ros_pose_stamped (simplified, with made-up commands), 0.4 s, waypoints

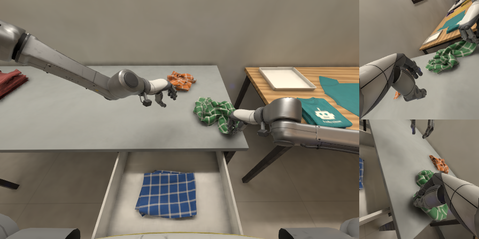R 500 -245 861, 1 1 -100, 76 65 1, 0, tips 18 45 136, 25 56 136, 6 55 136, -11 51 131. L 612 49 948, 21 -21 -96, -68 67 -30, 40, tips 14 -23 134, 25 -79 136, 6 -79 135, -11 -79 131. Base. Head 0 49. Camera 133 -1 1364, 66 0 -75, 0 -100 0
right_pose: {position: {x: 0.5004, y: -0.2449, z: 0.8610}, orientation: {x: 0.418, y: 0.908, z: 0.006, w: 0.002}}
right_gripper: {position: 0.0000}
right_thumb: {thumb_x: 0.0175, thumb_y: 0.0454, thumb_z: 0.1355}
right_index: {index_x: 0.0248, index_y: 0.0565, index_z: 0.1357}
right_middle: {middle_x: 0.0064, middle_y: 0.0546, middle_z: 0.1364}
right_ring: {ring_x: -0.0113, ring_y: 0.0513, ring_z: 0.1314}
left_pose: {position: {x: 0.6121, y: 0.0492, z: 0.9482}, orientation: {x: -0.381, y: 0.913, z: -0.138, w: 0.057}}
left_gripper: {position: 0.0395}
left_thumb: {thumb_x: 0.0140, thumb_y: -0.0228, thumb_z: 0.1338}
left_index: {index_x: 0.0247, index_y: -0.0785, index_z: 0.1357}
left_middle: {middle_x: 0.0064, middle_y: -0.0785, middle_z: 0.1353}
left_ring: {ring_x: -0.0113, ring_y: -0.0789, ring_z: 0.1313}
base: {forward: 0.0000, left: 0.0000, turn_left: 0.000}
head: {pan: -0.001, tilt: 0.849}

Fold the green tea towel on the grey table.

right_pose: {position: {x: 0.5018, y: -0.2431, z: 0.8709}, orientation: {x: 0.416, y: 0.909, z: 0.006, w: 0.002}}
right_thumb: {thumb_x: 0.0196, thumb_y: 0.0634, thumb_z: 0.1294}
right_index: {index_x: 0.0227, index_y: 0.0468, index_z: 0.1319}
right_middle: {middle_x: 0.0059, middle_y: 0.0472, middle_z: 0.1327}
right_ring: {ring_x: -0.0114, ring_y: 0.0515, ring_z: 0.1314}
left_pose: {position: {x: 0.6121, y: 0.0492, z: 0.9481}, orientation: {x: -0.381, y: 0.913, z: -0.138, w: 0.057}}
left_thumb: {thumb_x: 0.0142, thumb_y: -0.0228, thumb_z: 0.1339}
left_middle: {middle_x: 0.0064, middle_y: -0.0786, middle_z: 0.1353}
left_ring: {ring_x: -0.0112, ring_y: -0.0782, ring_z: 0.1312}
base: {forward: 0.0001, left: 0.0000, turn_left: 0.000}
head: {pan: 0.000, tilt: 0.849}
